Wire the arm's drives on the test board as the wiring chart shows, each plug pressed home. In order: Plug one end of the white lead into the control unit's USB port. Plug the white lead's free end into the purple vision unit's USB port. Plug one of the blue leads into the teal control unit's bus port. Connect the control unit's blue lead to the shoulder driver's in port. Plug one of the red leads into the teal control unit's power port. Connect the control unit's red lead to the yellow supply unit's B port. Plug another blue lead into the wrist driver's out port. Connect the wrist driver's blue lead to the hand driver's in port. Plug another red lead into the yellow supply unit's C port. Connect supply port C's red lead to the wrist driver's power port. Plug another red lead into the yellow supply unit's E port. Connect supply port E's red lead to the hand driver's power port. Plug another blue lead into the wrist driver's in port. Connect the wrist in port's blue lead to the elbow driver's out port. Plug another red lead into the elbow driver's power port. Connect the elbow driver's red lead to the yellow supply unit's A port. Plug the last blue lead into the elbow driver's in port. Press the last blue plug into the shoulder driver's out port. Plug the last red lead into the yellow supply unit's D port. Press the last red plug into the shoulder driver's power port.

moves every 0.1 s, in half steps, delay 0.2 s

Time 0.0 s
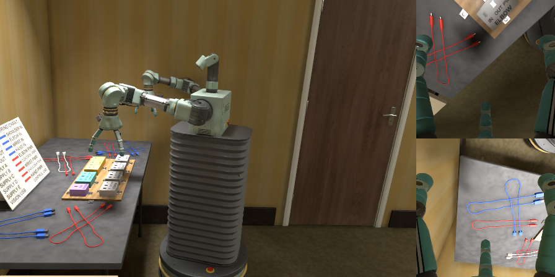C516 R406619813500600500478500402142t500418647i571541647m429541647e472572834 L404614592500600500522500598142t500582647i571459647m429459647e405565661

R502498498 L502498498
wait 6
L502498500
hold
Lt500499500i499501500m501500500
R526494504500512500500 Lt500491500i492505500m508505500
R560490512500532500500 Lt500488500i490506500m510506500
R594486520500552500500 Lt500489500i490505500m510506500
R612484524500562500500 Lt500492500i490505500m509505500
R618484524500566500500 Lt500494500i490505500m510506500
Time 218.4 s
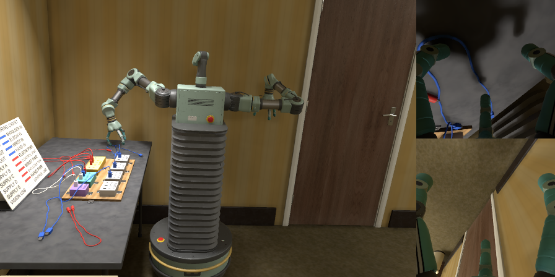C516 R607610807500600500491500600142t500418647i571541647m429541647e639580751 L362669793530595505534484593105t500561646i552470646m448469647e384561813

L492498544
L492498548
L492498550
L492498552
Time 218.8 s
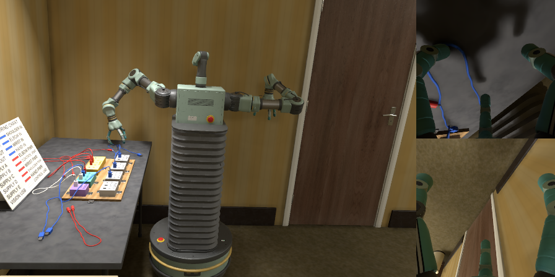C516 R607610807500600500491500600142t500418647i571541647m429541647e639580751 L361669800530595505534484593105t500561646i552470646m448469647e386561814

L490498552
L490498552
L492498550
L492498550i501501500
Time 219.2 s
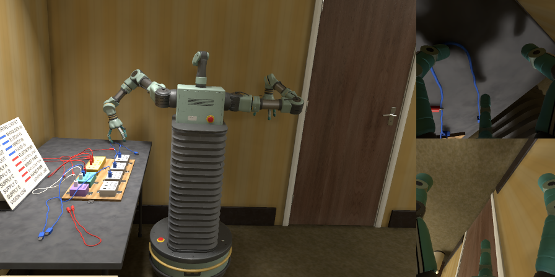C516 R607610807500600500491500600142t500418647i571541647m429541647e639580751 L360669810530595505534484593105t500561646i552469646m448469647e388562817

L492498550
L492498552
L492492542e514520514
L496484522e514506510
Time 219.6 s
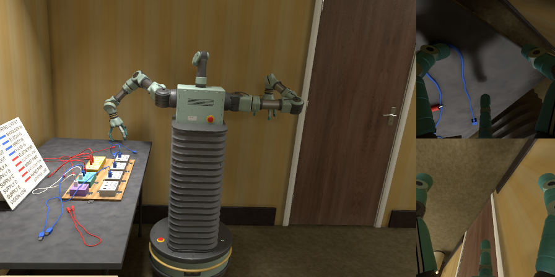C516 R607610807500600500491500600142t500418647i571541647m429541647e639580751 L358669820531595505534484593105t500561646i552470646m448469647e390564818

L498462506
L500436498
L500432496
L500456498
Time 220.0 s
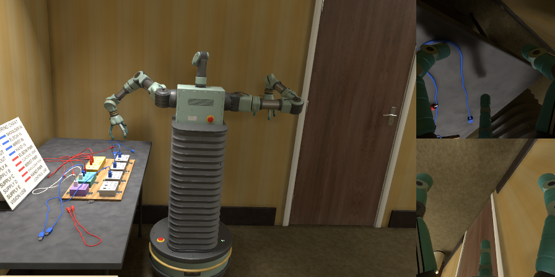C516 R607610807500600500491500600142t500418647i571541647m429541647e639580751 L357665824530595505534484593105t500561646i552470646m448469647e393565820

L500482498
hold
hold
hold
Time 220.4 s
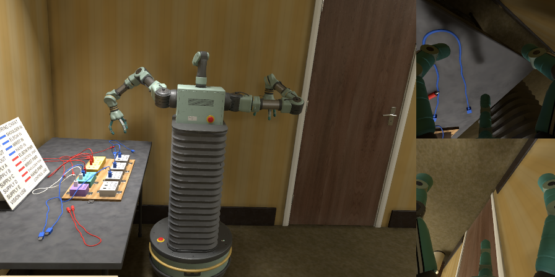C516 R608610806500600500491500600142t500418647i571541647m429541647e639580751 L358658824530595505534484593105t500561646i552470646m448469647e394558819

hold
L500464498t500496500i496502500m503502500
L500428496t500488500i489506500m510506500
L498398484506500502500i489506500m510506500
L500394464512502502500t500492500i489506500m510506500e510410466
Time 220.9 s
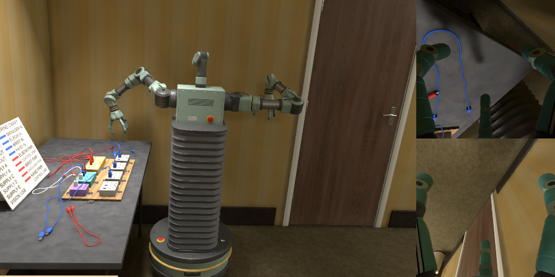C516 R607610807500600500491500600142t500418647i571541647m429541647e639580751 L358657824530595505534484593104t500560646i552471646m448470647e395557819

L498410434518502502500t500496500i489506494m510506495
L496432406520502502500t500496500i489506491m510506492
L494462386520500502500t500491495i489506488m511507488
L494482380520500504500t500488490i490505491m510506490
